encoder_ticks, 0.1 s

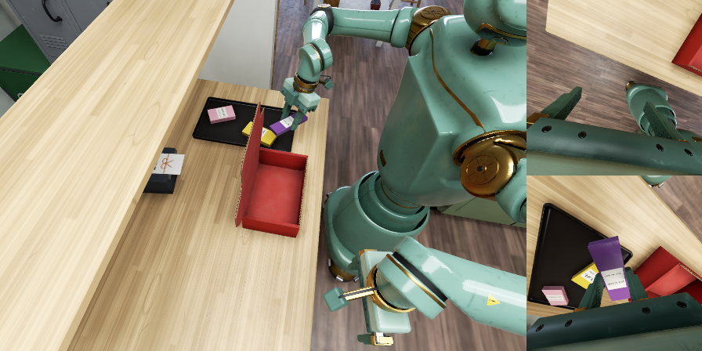R joints 88 32 -76 119 106 -109 -99, 473 -66 100, 21 18 -96, -61 79 1, 38. L joints 29 117 -17 120 142 -94 47, 365 456 192, 0 0 -100, 0 -100 0, 110. Torso joints 232. Base. Camera 561 532 731, -2 -53 -85, -100 -3 4
3054,2410,1186,3398,3257,805,922,38,2380,3385,1850,3408,3660,983,2583,110,232,0,0,2048

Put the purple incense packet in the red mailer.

3057,2338,1189,3370,3262,806,856,0,2381,3384,1850,3408,3660,983,2582,110,232,0,0,2048
